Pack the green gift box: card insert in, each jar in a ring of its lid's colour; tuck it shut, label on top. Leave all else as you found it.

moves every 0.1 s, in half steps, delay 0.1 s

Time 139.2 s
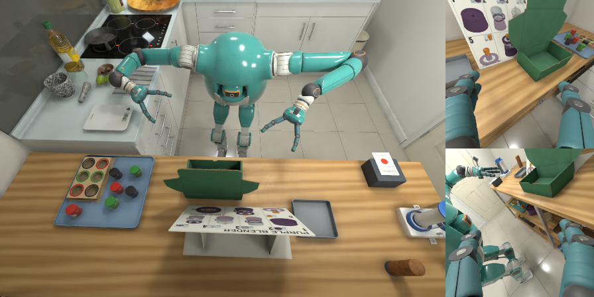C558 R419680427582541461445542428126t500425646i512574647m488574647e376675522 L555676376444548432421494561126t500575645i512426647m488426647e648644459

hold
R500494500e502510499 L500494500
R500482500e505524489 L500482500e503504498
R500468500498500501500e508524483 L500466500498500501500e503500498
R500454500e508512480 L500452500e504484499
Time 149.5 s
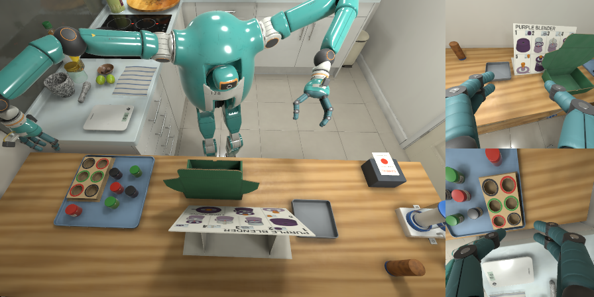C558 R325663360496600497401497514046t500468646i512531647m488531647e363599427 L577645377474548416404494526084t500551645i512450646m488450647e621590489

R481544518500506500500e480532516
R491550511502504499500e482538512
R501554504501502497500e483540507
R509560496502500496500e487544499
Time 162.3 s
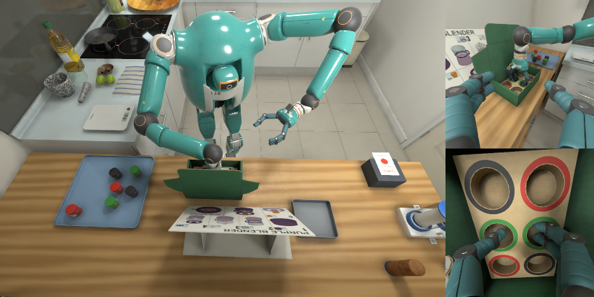C558 R487715346499600499496499400045t500468645i512531646m488531646e421655381 L538666377417521449448500585084t500551645i512450646m488450647e610596449

hold
R500490500
R500470500
R495452503
R486444512
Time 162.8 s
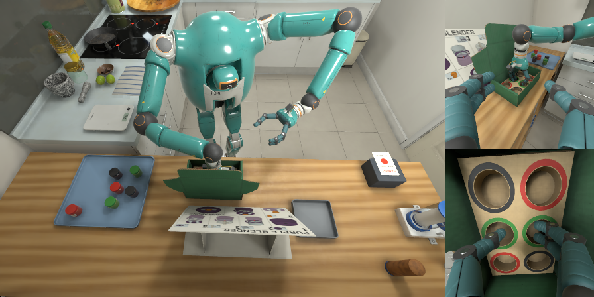C558 R487712346499600499496499400046t500468645i512531646m488531646e420654380 L538666377417521449448500585084t500551645i512450646m488450647e610596449

R472434519501498502500e467466493
R451420523501498504500
R425424521499496510500e437450503
R400444512498490516500e426436508
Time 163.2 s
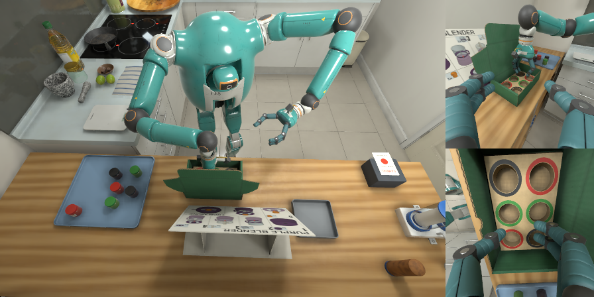C558 R481697349498600499497499400046t500468645i512531646m488531646e413647379 L538666377417521449448500585084t500551645i512450646m488450647e610596449

R385462505501488519500e422434516
R380468501502488521500e426434523
R380472496500488522500e431442530
R380482489498488523500
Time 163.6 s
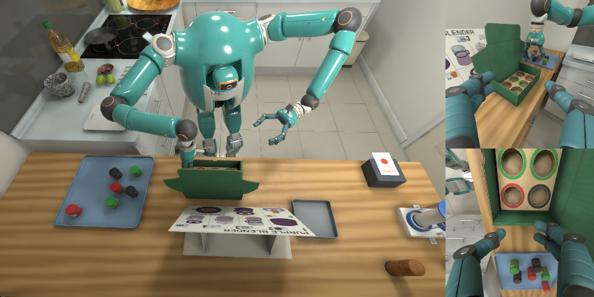C558 R457687351485599497505498400046t500468645i512531646m488531646e396633383 L538666377417521449448500585084t500551645i512450646m488450647e610596449

R380496479498486523500
R382508468498486523500 L500500500
R386522459498488523500
R393532451497488521500
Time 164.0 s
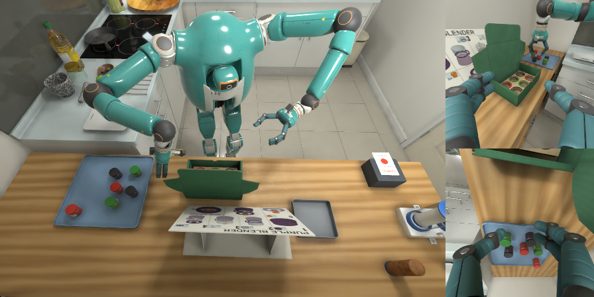C558 R430685347470595493515498401046t500468645i512531646m488531646e384627390 L538666377417521449448500585084t500551645i512450646m488450647e610596449

R399536450499488520500
R407534454498488518500
R424528462498490516500
R445520472498494511500e495498503
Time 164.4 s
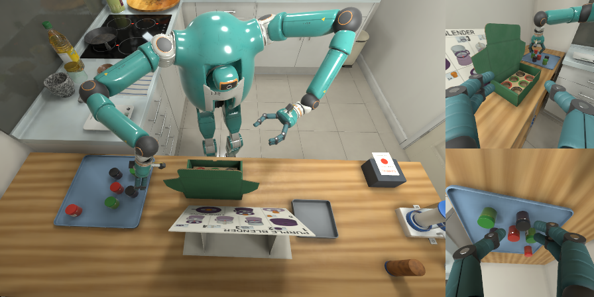C558 R407693336457589489524500403046t500468645i512531646m488531646e379628394 L538666377417521449448500585084t500551645i512450646m488450647e610596449

R467512483497496507500
hold
hold
hold
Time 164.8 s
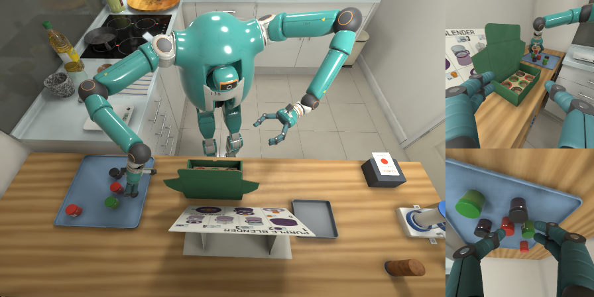C558 R399695332452587487527500404046t500468645i512531646m488531646e378627395 L538666377417521449448500585084t500551645i512450646m488450647e610596449

hold
hold
R497520502t500494500i500506500m500505500
R494540502
R491546501t500496500
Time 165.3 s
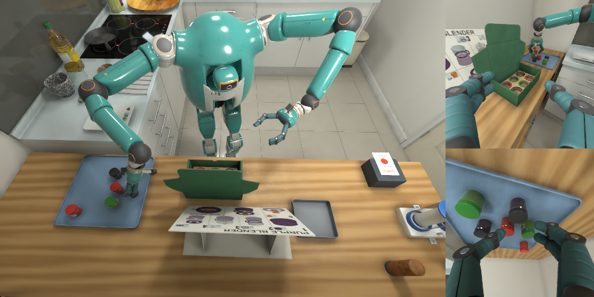C558 R399697332452587486528500404048t500467645i512532646m488532646e378628395 L539666377417521449448500585084t500551645i512450646m488450647e610596449

R491542501i500502500
R491538501
R492534498m500501500
R494520499
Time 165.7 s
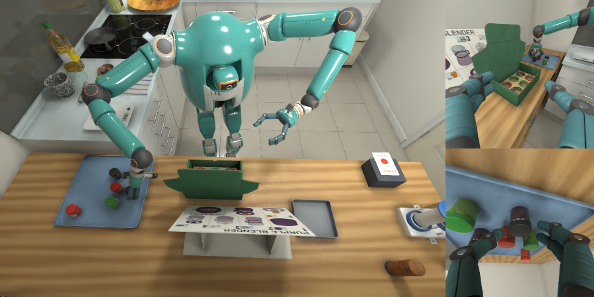C558 R397706332452587487527500404056t500463645i512536646m488536646e379632395 L538666377417521449448500585084t500551645i512450646m488450647e610596449

hold
R500500500
hold
Rt500504500i500496500m500496500
Rt500512500i500488500m500488500
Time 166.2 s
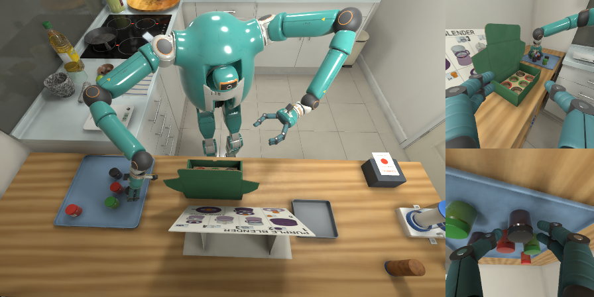C558 R396709332452587486527500404056t500463645i512536646m488536646e379634395 L538666377417521449448500585084t500551645i512450646m488450647e610596449

hold
Rt500511500i500488500m500488500
Rt500502500i500499500m500499500
Rt500507498i500497499m500496499
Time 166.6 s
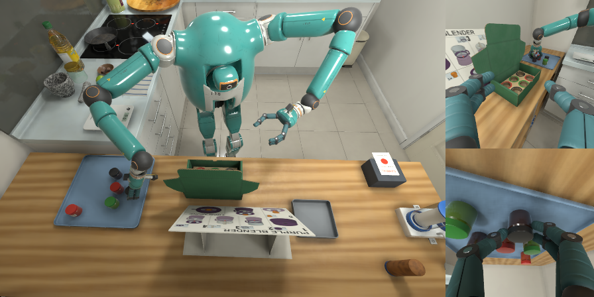C558 R396709332452587486527500404037t500472646i512526647m488527647e379634395 L538666377417521449448500585084t500551645i512450646m488450647e610596449

Rt500513495i500492497m500491497
R500500500t500514495i500490497m500489497
R500496500t500515495i500488497m500487496
R500476500
R503454501
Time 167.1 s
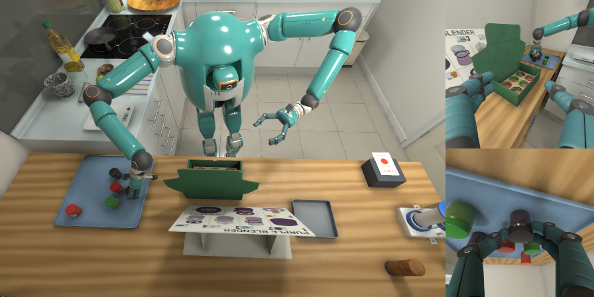C558 R396708332452587487527500404035t500474645i512526646m488526646e379634395 L538666377417521449448500585084t500551645i512450646m488450647e610597449

R512430504
R527418511501496502500
R556428523500488500500
R586446534500482500500e512478489
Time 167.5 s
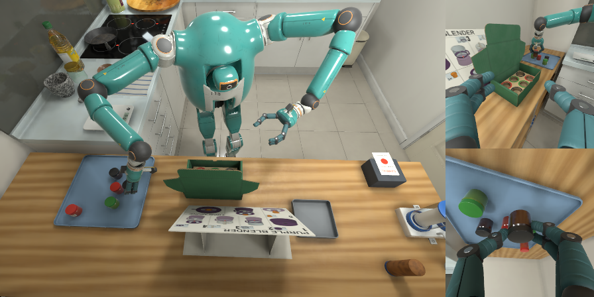C558 R400693334452587485530500405035t500474645i512526646m488526646e378628396 L538666377417521449448500585084t500551645i512450646m488450647e610596449

R599454540500478500500e523484480
R600458539500478500500e531492474
R605470535501478502500e542502465
R609476526500478500500e556490458
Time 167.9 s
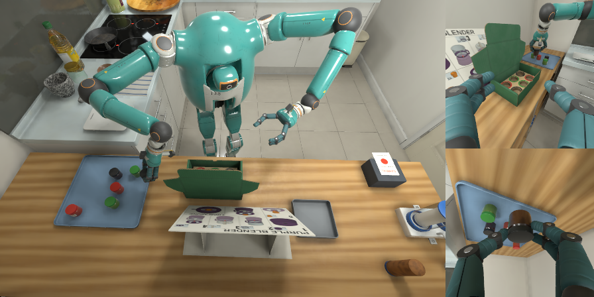C558 R422683342455586477545500411035t500474645i512526646m488526646e381624392 L538666377417521449448500585084t500551645i512450646m488450647e610596449

R612492516502476499500e568486454
R614502505502476499500e578486455
R613516496500476500500e586504457
R610522489500476500500e585518462
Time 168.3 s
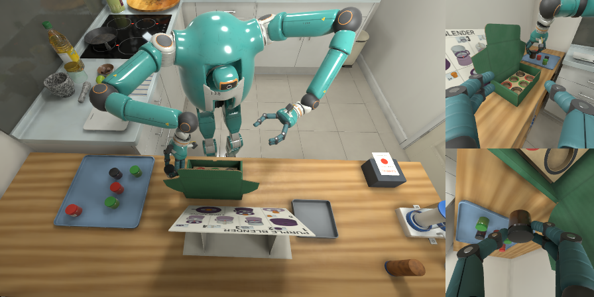C558 R447682345460586470560500420035t500474645i512526646m488526646e396622383 L538666377417521449448500585084t500551645i512450646m488450647e610596449

R599524486502480499500e578522469
R584520489500482500500e568518479
R565516493499486498500e552514487
R544510494499490498500
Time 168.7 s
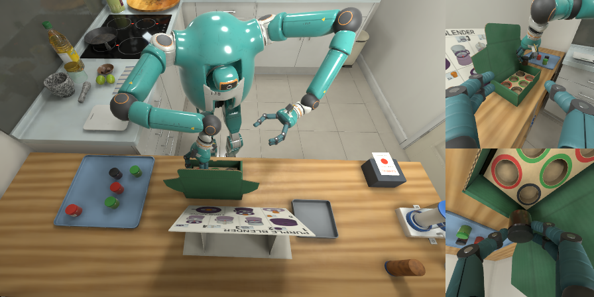C558 R467687342464586464572501430035t500474645i512526646m488526646e413626376 L538666377417521449448500585084t500551645i512450646m488450647e610596449

R522506497
hold
hold
hold
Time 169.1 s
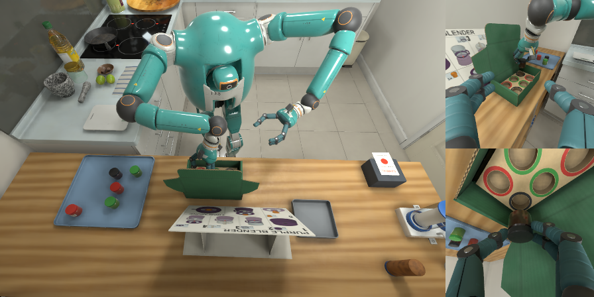C558 R472688342466586463573500432035t500474645i512526646m488526646e418627375 L538666377417521449448500585084t500551645i512450646m488450647e610596449

hold
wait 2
R493516490
R488532482
R489546488
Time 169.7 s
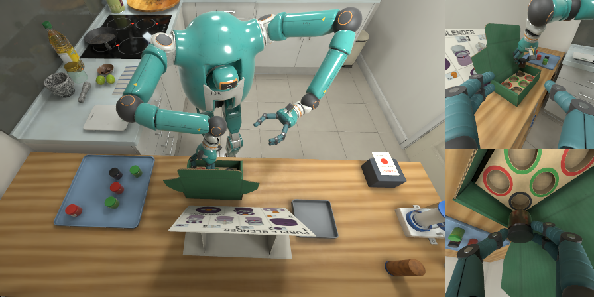C558 R471689341466586463573500432035t500474645i512526646m488526646e418628375 L539666377417521449448500585084t500551645i512450646m488450647e610596449

R497550495
R500550500
R500542500
R501536502
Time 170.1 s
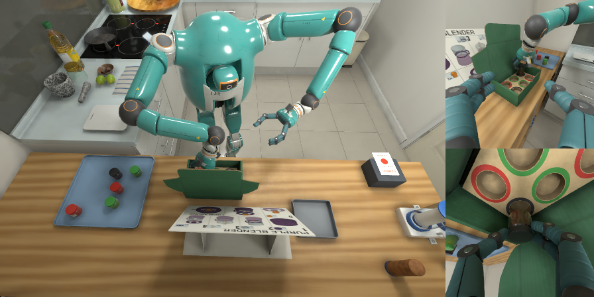C558 R470700339466586463573500432035t500474645i512526646m488526646e418634375 L538666377417521449448500585084t500551645i512450646m488450647e610596449

R501530502
R500528500
R500524500
R500514500
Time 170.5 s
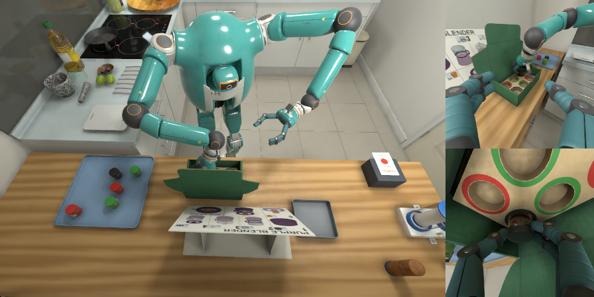C558 R470707339466586463573500432035t500474645i512526646m488526646e419638376 L538666377417521449448500585084t500551645i512450646m488450647e610596449

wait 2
Rt500511497i500491498m500490498
Rt500504499i500497499m500497499
Rt500499500i500501500m500501500
Rt500498500i500502500m500502500
R498502501t500497500i500503500m500503500
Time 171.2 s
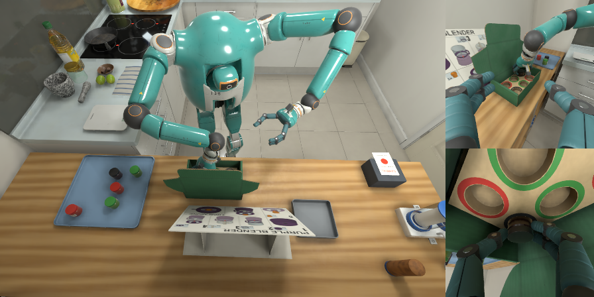C558 R470709339466586463573500432038t500472645i512527646m488528646e419639376 L538666377417521449448500585084t500551645i512450646m488450647e610596449

Rt500497500i500503500m500503500
R500502500i500503500
Ri500503500
R500498500i500504501
R500482500i500504501
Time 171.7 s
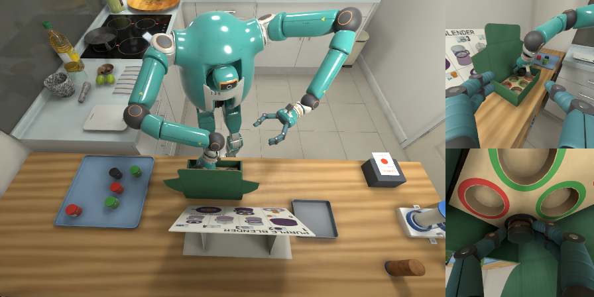C558 R470709339466586463573500432044t500469645i512529646m488531646e419639376 L538666377417521449448500585084t500551645i512450646m488450647e610596449

R503462501e498472497
R504446507t500499500i500501500
R499440517500498500500i500499500
R465444531503494501500t500499500i500499500
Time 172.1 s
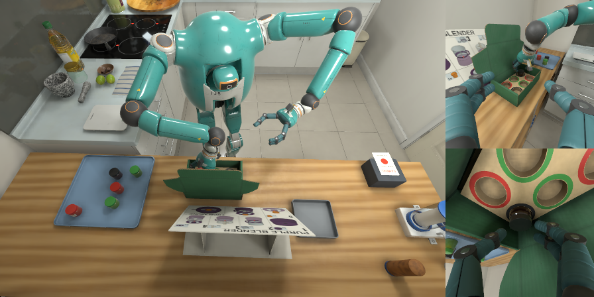C558 R470700340466586463574500432046t500469645i512532647m488531646e418634375 L539666377417521449448500585084t500551645i512450646m488450647e610596449

R427452539506488501500
R399464539508484502500
R386476531510482501500
R380488515510482501500t500499500
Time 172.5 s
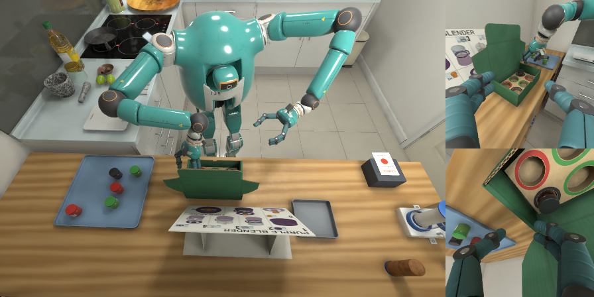C558 R454691348469588463580503440046t500468645i512532647m488531646e402627380 L538666377417521449448500585084t500551645i512450646m488450647e610596449

R380498501510480501500
R380506489508480502500e405458578
R380510482507480500500
R379510478509480499500
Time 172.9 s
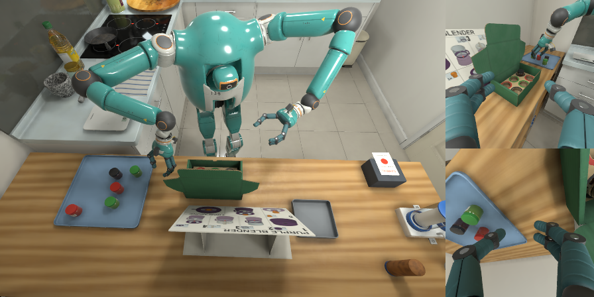C558 R427691348475590464588507453047t500467645i512532647m488531646e378618395 L538666377417521449448500585084t500551645i512450646m488450647e610596449

R379510478510480501500
R379510478508480502500
R380510479507480500500
R391510481507482500500
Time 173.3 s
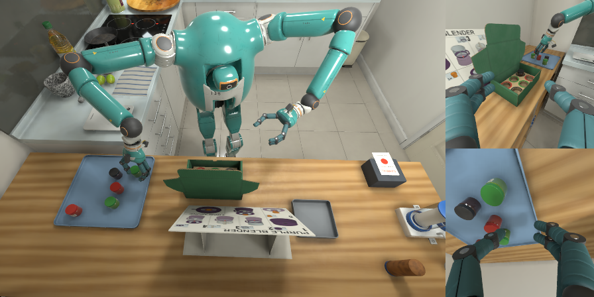C558 R401693343480592467594509468047t500467645i512532647m488531646e366612412 L538666377417521449448500585084t500551645i512450646m488450647e610596449

R405508484506484501500
R428506486504488502500
R450504490503492501500
R473504496
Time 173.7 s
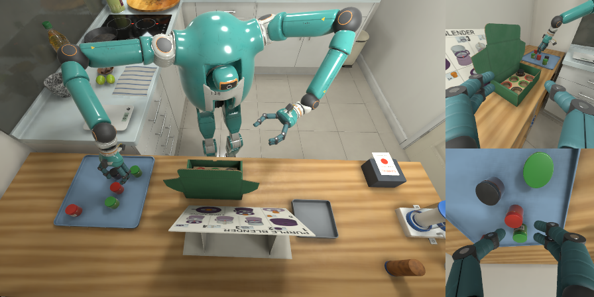C558 R382695340483593468597510478047t500467645i512532647m488531646e362609419 L538666377417521449448500585084t500551645i512450646m488450647e610596449

R490500499501498502500
hold
R503500501
hold
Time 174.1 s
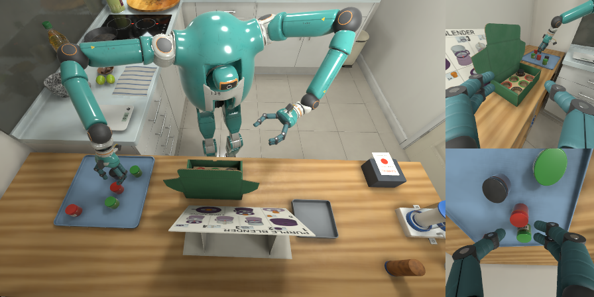C558 R380695339483594469597511480047t500467645i512532647m488531646e362609420 L538666377417521449448500585084t500551645i512450646m488450647e610596449

hold
hold
R496520493499500498500t500495500i500505500m500506500
R491538489
R489544488
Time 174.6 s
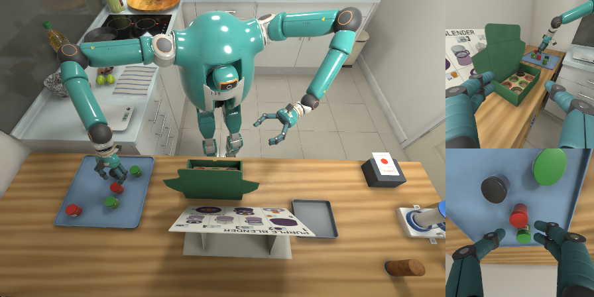C558 R380696339483593469597511479049t500466645i512532647m488532646e362609419 L539666377417521449448500585084t500551645i512450646m488450647e610596449

R493542490m500502500
R494538492
R497534495
R498520497
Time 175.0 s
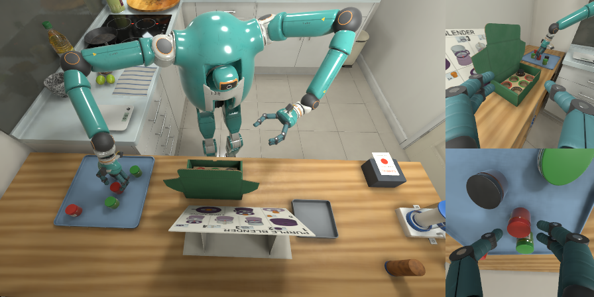C558 R378706337484594469597510479056t500463645i512536647m488536646e363614416 L538666377417521449448500585084t500551645i512450646m488450647e610596449

hold
R500500500
hold
Rt500504500i500496500m500496500
Rt500512500i500488500m500488500
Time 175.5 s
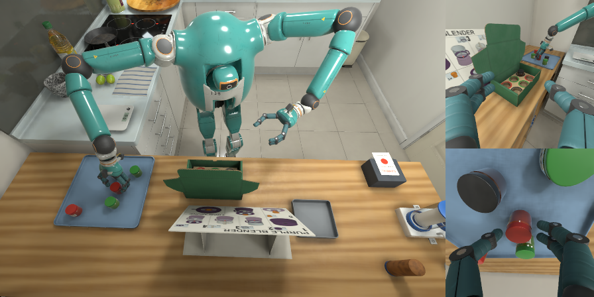C558 R378708336483593468597510479056t500463645i512536647m488536646e364615415 L538666377417521449448500585084t500551645i512450646m488450647e610596449

Ri500488500m500488500
Rt500511500i500488500m500488500
Rt500503499i500497499m500498499
Rt500508497i500494497m500496498
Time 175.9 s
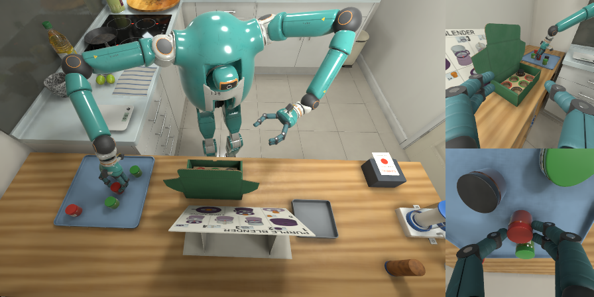C558 R378708336484593468597510479037t500472646i512527647m488526647e364615415 L539666377417521449448500585084t500551645i512450646m488450647e610596449

Rt500515495i500490496m500492497
Ri500489497m500491498
R500496500t500514496i500488497m500489497
R500476500i500487497
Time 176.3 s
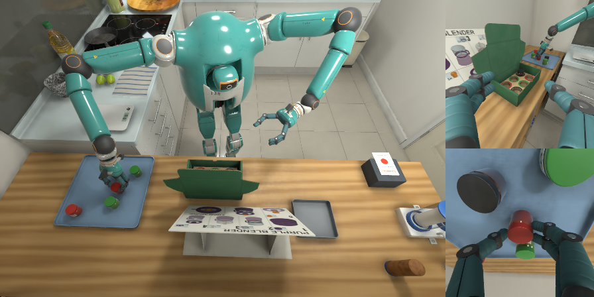C558 R378708336484593469597510479036t500474645i512527646m488526646e364615415 L538666377417521449448500585084t500551645i512450646m488450647e610596449

R503452501
R517432503500502500500t500514496
R538424506500504500500
R571442513500506500500e507478496
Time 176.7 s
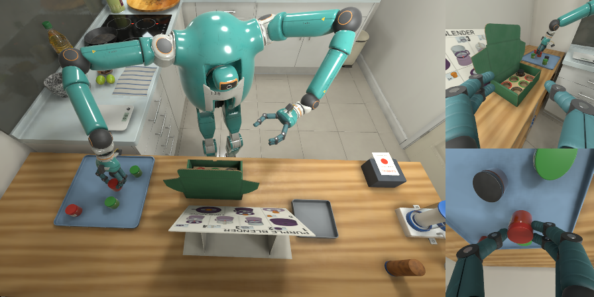C558 R380697337483593469597510478035t500474645i512526646m488525646e363611417 L538666377417521449448500585084t500551645i512450646m488450647e610596449

R602466519500508500500
R615480521501510502500
R615484521501510502500
R617482520500510500500
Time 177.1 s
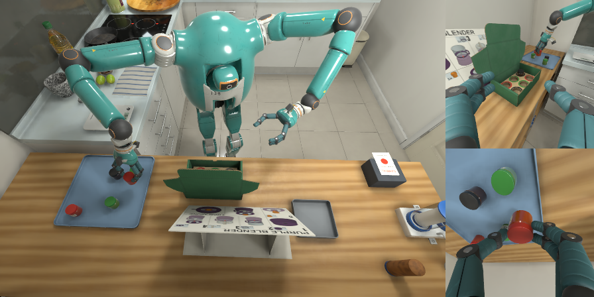C558 R402690341481593470595511472035t500474645i512526646m488525646e365610413 L538666377417521449448500585084t500551645i512450646m488450647e610596449

R617484523500510500500
R617484523500508500500
R615484521500508500500e559514434
R615486521500510500500e570514432
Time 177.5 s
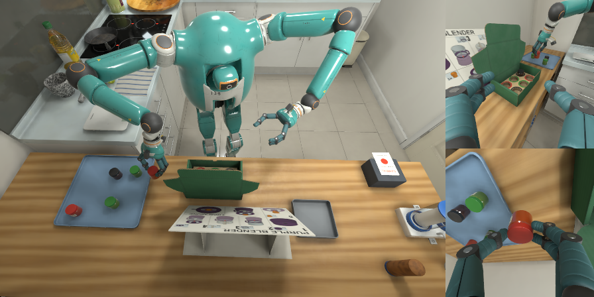C558 R427686346479593471593511466035t500474645i512526646m488525646e374614400 L538666377417521449448500585084t500551645i512450646m488450647e610596449

R615490521502510499500e580516432
R617498523502510499500
R615504521500510500500
R607510520499508498500
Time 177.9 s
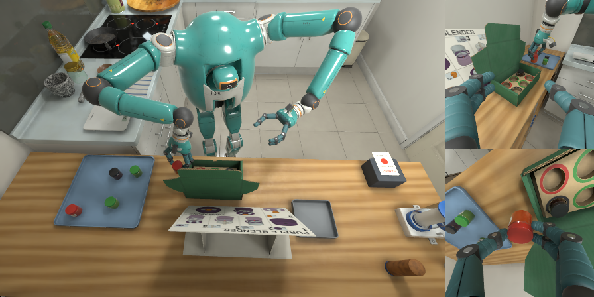C558 R453685351477593473591511459035t500474645i512526646m488525646e391618385 L538666377417521449448500585084t500551645i512450646m488450647e610596449

R590514516499506498500
R567512513500506500500
R544510509500504500500
R525504505
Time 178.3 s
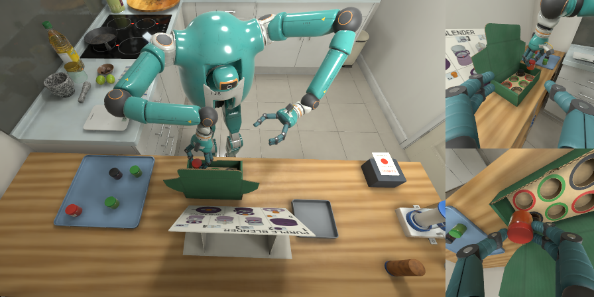C558 R471687354475593474588511454035t500474645i512526646m488525646e410623377 L539666377417521449448500585084t500551645i512450646m488450647e610596449

hold
hold
hold
hold
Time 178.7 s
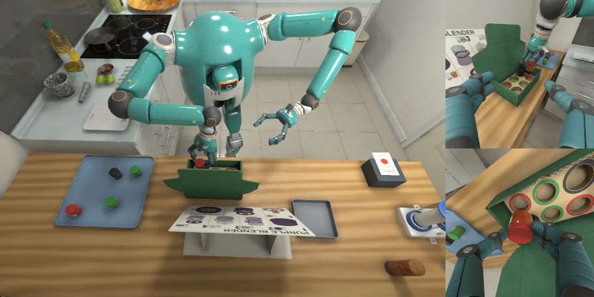C558 R472688355476593474588510454035t500474645i512526646m488525646e413624376 L538666377417521449448500585084t500551645i512450646m488450647e610596449

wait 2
R489516502
R482534505
R486548504e492518503
R496552501e502520499
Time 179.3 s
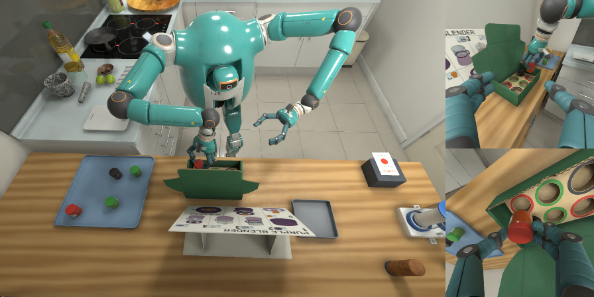C558 R471691355476593474588510454035t500474645i512526646m488525646e411626377 L539666377417521449448500585084t500551645i512450646m488450647e610596449

R500548500
R501542502
R501532502
R500530500
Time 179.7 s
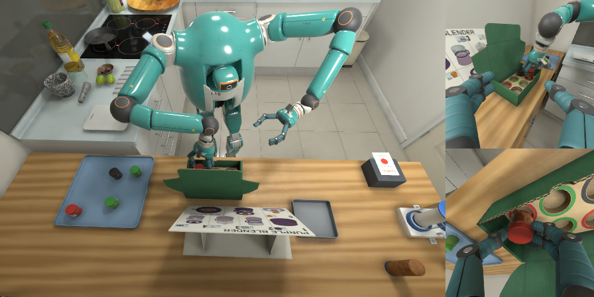C558 R470702355476593474588510454035t500474645i512526646m488525646e411631376 L538666377417521449448500585084t500551645i512450646m488450647e610596449

R500528500
R500524500
R500514500
R500504500
